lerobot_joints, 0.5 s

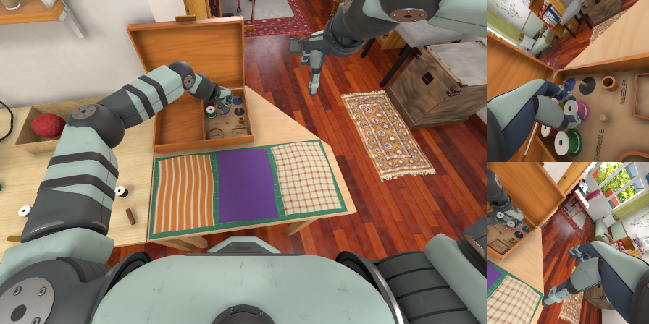R joints 151 31 58 112 65 -12 -12, 489 -146 1067, 0 0 -100, 100 0 0, 81, tips 13 -10 103, 18 89 104, 3 90 105, -11 90 102. L joints 84 20 89 64 48 13 -79, 649 68 793, 1 0 -100, -89 46 0, 24, tips 13 -19 105, 20 -55 105, 5 -56 106, -8 -36 47. Torso joints 648. Base. Head 0 62. Camera 119 0 1362, 46 0 -89, 0 -100 0
{"right_j1.pos": 151.1, "right_j2.pos": 30.6, "right_j3.pos": 58.4, "right_j4.pos": 111.9, "right_j5.pos": 65.1, "right_j6.pos": -12.2, "right_j7.pos": -11.8, "right_grip.pos": 100, "right_thumb_x.pos": 12.5, "right_thumb_y.pos": -10.3, "right_thumb_z.pos": 103.3, "right_index_x.pos": 17.8, "right_index_y.pos": 89.0, "right_index_z.pos": 104.3, "right_middle_x.pos": 3.3, "right_middle_y.pos": 89.6, "right_middle_z.pos": 105.3, "right_ring_x.pos": -10.6, "right_ring_y.pos": 89.9, "right_ring_z.pos": 102.2, "left_j1.pos": 84.2, "left_j2.pos": 20.1, "left_j3.pos": 88.8, "left_j4.pos": 63.6, "left_j5.pos": 48.1, "left_j6.pos": 12.9, "left_j7.pos": -79.4, "left_grip.pos": 29, "left_thumb_x.pos": 12.6, "left_thumb_y.pos": -19.1, "left_thumb_z.pos": 104.8, "left_index_x.pos": 20.1, "left_index_y.pos": -54.8, "left_index_z.pos": 105.4, "left_middle_x.pos": 5.1, "left_middle_y.pos": -55.9, "left_middle_z.pos": 105.7, "left_ring_x.pos": -8.2, "left_ring_y.pos": -35.8, "left_ring_z.pos": 47.2, "t1.pos": 648.5, "forward.pos": 0.0, "left.pos": 0.0, "turn_left.pos": 0.0, "pan.pos": -0.1, "tilt.pos": 62.1}

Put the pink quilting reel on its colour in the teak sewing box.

{"right_j1.pos": 151.1, "right_j2.pos": 30.6, "right_j3.pos": 58.4, "right_j4.pos": 111.9, "right_j5.pos": 65.1, "right_j6.pos": -12.2, "right_j7.pos": -11.8, "right_grip.pos": 100, "right_thumb_x.pos": 12.5, "right_thumb_y.pos": -10.3, "right_thumb_z.pos": 103.3, "right_index_x.pos": 17.8, "right_index_y.pos": 89.0, "right_index_z.pos": 104.3, "right_middle_x.pos": 3.3, "right_middle_y.pos": 89.6, "right_middle_z.pos": 105.3, "right_ring_x.pos": -10.6, "right_ring_y.pos": 89.9, "right_ring_z.pos": 102.2, "left_j1.pos": 84.2, "left_j2.pos": 20.1, "left_j3.pos": 88.8, "left_j4.pos": 63.6, "left_j5.pos": 48.0, "left_j6.pos": 12.8, "left_j7.pos": -79.4, "left_grip.pos": 32, "left_thumb_x.pos": 12.1, "left_thumb_y.pos": -18.5, "left_thumb_z.pos": 104.8, "left_index_x.pos": 20.2, "left_index_y.pos": -55.8, "left_index_z.pos": 105.4, "left_middle_x.pos": 5.1, "left_middle_y.pos": -57.0, "left_middle_z.pos": 105.7, "left_ring_x.pos": -8.2, "left_ring_y.pos": -35.0, "left_ring_z.pos": 47.6, "t1.pos": 648.5, "forward.pos": 0.1, "left.pos": 0.0, "turn_left.pos": 0.0, "pan.pos": -0.1, "tilt.pos": 62.1}
